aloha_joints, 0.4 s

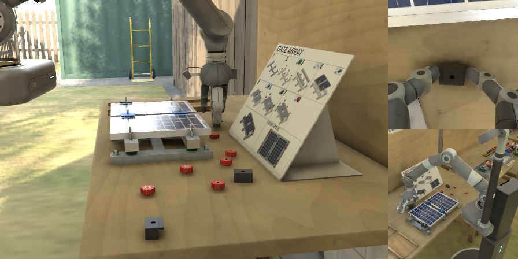R joints -24 50 10 85 -25 53 -70, 601 322 34, 0 0 -100, -7 100 0, 37, tips 0 -32 176, 30 112 166, 0 28 178, -30 111 168. Torso joints 803. Base. Camera 555 -1069 348, -2 97 -25, 100 1 -1
[-0.417, 0.876, 0.175, 1.481, -0.430, 0.929, -1.228, 0.24, 0.000, -0.032, 0.176, 0.030, 0.112, 0.166, 0.000, 0.028, 0.178, -0.030, 0.111, 0.168, 0.803, 0.000, 0.000, 0.000]

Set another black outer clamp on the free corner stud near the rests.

[-0.506, 0.745, 0.108, 1.526, -0.362, 1.024, -1.011, 0.14, 0.000, -0.029, 0.175, 0.030, 0.110, 0.168, 0.000, 0.023, 0.177, -0.030, 0.117, 0.163, 0.803, 0.000, 0.000, 0.000]
